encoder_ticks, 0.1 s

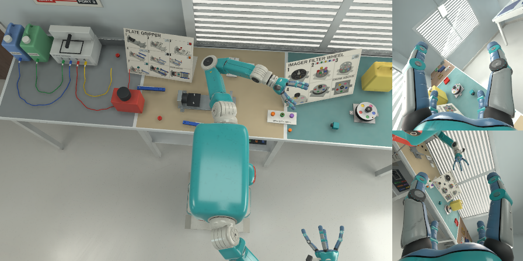R joints 40 44 7 97 130 -87 27, 420 -233 441, -10 99 -8, 92 12 37, 126, tips 0 -73 123, 72 0 123, 0 72 123, -72 0 123. L joints -28 67 50 144 -92 32 -77, 357 361 430, 88 -47 -7, -46 -88 11, 126, tips 0 73 123, 73 0 123, 0 -73 123, -73 0 123. Torso joints 530. Base. Camera 1 -307 1814, -8 33 -94, 100 6 -6
2502,2547,2132,3153,3528,1054,2351,126,0,-73,123,72,0,123,0,72,123,-72,0,123,1727,2806,2620,3684,998,2411,1174,126,0,73,123,73,0,123,0,-73,123,-73,0,123,530,0,0,2048

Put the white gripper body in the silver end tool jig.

2497,2549,2136,3165,3530,1058,2357,126,0,-73,123,72,0,123,0,72,123,-72,0,123,1720,2797,2634,3690,1009,2415,1167,126,0,73,123,73,0,123,0,-73,123,-73,0,123,530,-11,-2,2064
